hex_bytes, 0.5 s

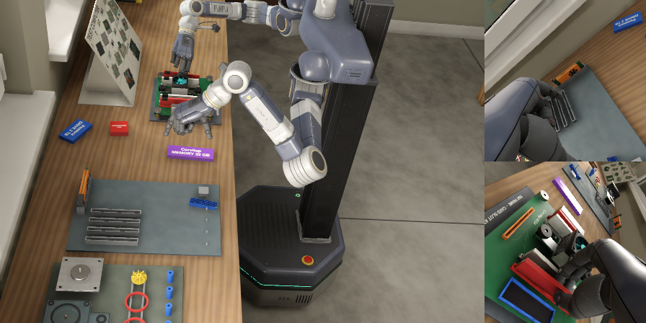R -85 1224 1843, -21 97 -13, 9 -11 -99, 5, tips 14 36 124, 24 56 125, 6 56 125, -10 43 56, -22 42 51. L -34 1042 1276, -1 100 -1, 100 1 4, 72, tips 15 13 123, 15 -106 123, 6 -43 74, -10 -40 66, -21 -39 59. Base. Camera 1293, 7 66 75, 99 -11 0

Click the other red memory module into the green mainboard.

8067FD801800800800DF17FE7DB8027FF8348018008268018008008008008008008008008008008008003F6800800800800800800800800800800800800800800800800800800
